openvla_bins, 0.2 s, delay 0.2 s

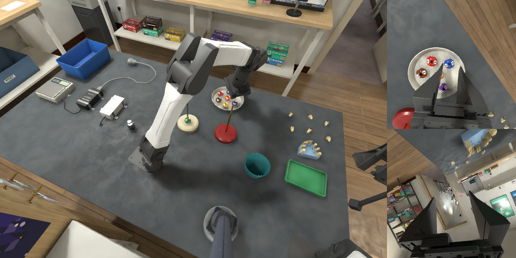R 523 101 546, 28 -45 85, -87 -49 2, 75. L 173 -202 834, 0 30 95, 96 -25 7, 36. Camera 634, 0 -56 -83

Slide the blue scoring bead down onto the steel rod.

128 128 128 128 128 128 255 128 128 129 128 128 128 121
